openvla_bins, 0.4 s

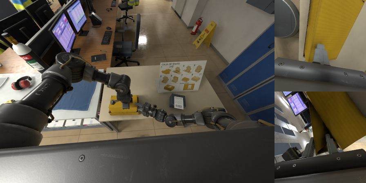R -9 114 759, -86 -28 42, 4 79 61, 32. L -78 100 729, -1 38 92, -4 -92 38, 0. Base. Head -4 57. Camera 813, 0 -54 -84

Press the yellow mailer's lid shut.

160 126 128 128 128 128 73 128 128 128 127 128 128 8 128 128 128 128 128
